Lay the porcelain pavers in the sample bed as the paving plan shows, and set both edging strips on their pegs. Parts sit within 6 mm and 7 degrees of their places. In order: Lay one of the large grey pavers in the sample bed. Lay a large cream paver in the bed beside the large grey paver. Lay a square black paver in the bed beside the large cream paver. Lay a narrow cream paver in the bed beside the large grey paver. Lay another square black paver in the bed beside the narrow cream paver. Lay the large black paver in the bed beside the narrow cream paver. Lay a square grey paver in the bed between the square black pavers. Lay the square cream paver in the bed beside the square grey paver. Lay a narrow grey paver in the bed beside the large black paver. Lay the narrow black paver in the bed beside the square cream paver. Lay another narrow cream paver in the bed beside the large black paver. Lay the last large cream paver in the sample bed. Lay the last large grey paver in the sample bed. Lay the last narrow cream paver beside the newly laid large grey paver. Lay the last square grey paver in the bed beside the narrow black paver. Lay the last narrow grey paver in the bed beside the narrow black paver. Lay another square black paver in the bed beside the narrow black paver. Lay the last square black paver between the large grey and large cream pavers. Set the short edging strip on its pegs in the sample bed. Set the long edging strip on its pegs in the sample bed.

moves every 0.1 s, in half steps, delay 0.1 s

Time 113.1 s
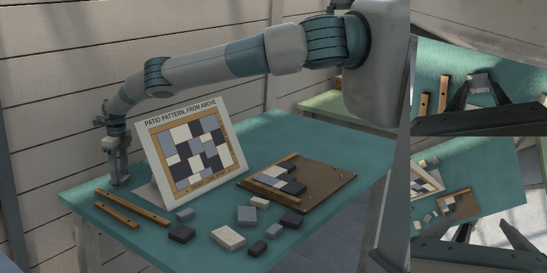C522 R626565640500600500594500534128e709512647 L427679601500600500534500594056e474569543

L503496497502500501490
L505496497500500500490
hold
hold
hold
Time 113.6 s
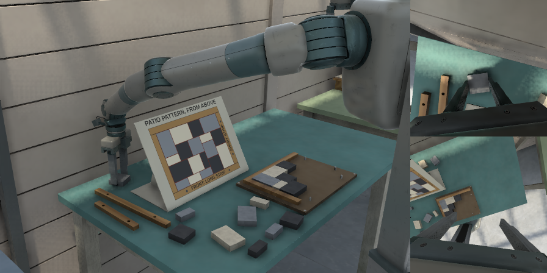C522 R626565640500600500594500534128e709512647 L427679601500600500534500594056e474569543

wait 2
L504470499
L504440499
L503400499502502501500
L507374498502504501500
L509358499500506500500
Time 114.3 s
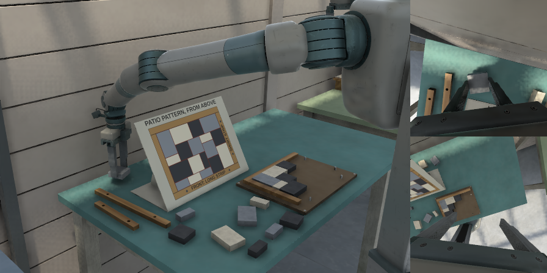C522 R626565640500600500594500534128e709512647 L427669601500600500535500594056e471564539

L515354500500506500500
L518354504498506499500
L523356505500506500500
L527358508500506500500
L533358508501508498500
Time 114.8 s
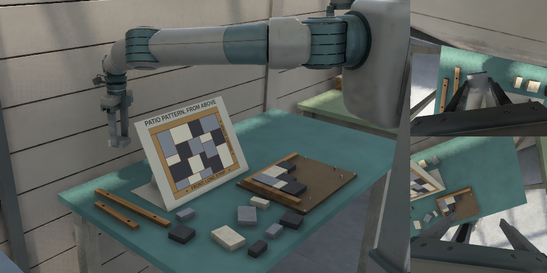C522 R626565640500600500594500534128e709512647 L429639602499600500539500592056e465547528

L543362511
L552364514499506497500e500448494
L565372519498506499500e502448501
L579380523498508499500e503450509
L595398530500508500500
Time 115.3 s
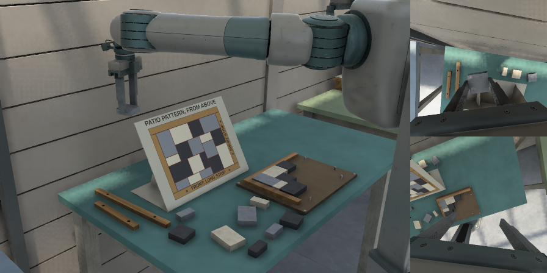C522 R626565639500600500594500534128e709511647 L439611605500600500543500590056e464535523

L609414534500506500500
L622436539500506500500
L628452538498506499500
L635462538499508497500
L637468537501506498500e513480550
